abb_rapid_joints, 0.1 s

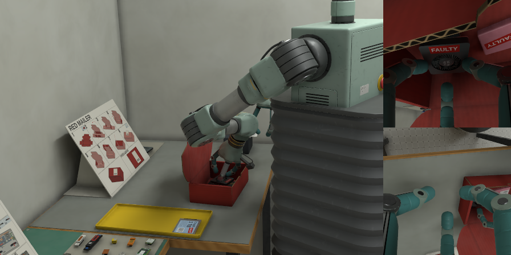R joints 35 38 -34 114 115 -134 13, 431 -201 950, -1 24 -97, 6 97 24, 38, tips 0 -27 146, 23 13 147, -23 14 146. L joints 55 12 -94 95 56 -100 65, 491 -1 826, 47 3 -88, -50 83 -24, 41, tips 0 31 147, 26 -22 146, -18 -10 143. Torso joints 479. Base. Camera -666 1329 1520, 67 -69 -28, -73 -69 -5
T_ROB_R: MoveAbsJ [35.4,37.8,-34.3,113.8,115.0,-134.1,13.3], vmax, fine, tool0;
T_ROB_R: g_MoveTo 37.6;
T_ROB_R: Set_thumb [0.0,-26.7,146.5];
T_ROB_R: Set_index [23.4,13.3,146.9];
T_ROB_R: Set_middle [-22.9,13.6,146.3];
T_ROB_L: MoveAbsJ [54.6,12.1,-94.4,94.7,56.4,-99.9,65.1], vmax, fine, tool0;
T_ROB_L: g_MoveTo 41.1;
T_ROB_L: Set_thumb [0.0,30.9,146.6];
T_ROB_L: Set_index [26.4,-21.5,146.4];
T_ROB_L: Set_middle [-17.8,-10.4,142.7];
Set_torso [479.0];
Set_base [0.0,0.0,0.0];

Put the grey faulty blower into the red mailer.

T_ROB_R: g_MoveTo 38.1;
T_ROB_R: Set_thumb [0.0,-27.4,146.4];
T_ROB_R: Set_index [23.1,13.2,147.2];
T_ROB_R: Set_middle [-22.8,13.7,146.3];
T_ROB_L: MoveAbsJ [54.6,12.3,-94.4,94.8,56.3,-99.8,65.0], vmax, fine, tool0;
T_ROB_L: g_MoveTo 25.9;
T_ROB_L: Set_thumb [0.0,21.3,143.7];
T_ROB_L: Set_index [17.6,-10.4,142.5];
T_ROB_L: Set_middle [-18.9,-10.4,142.7];
Set_base [0.0,-0.1,0.0];
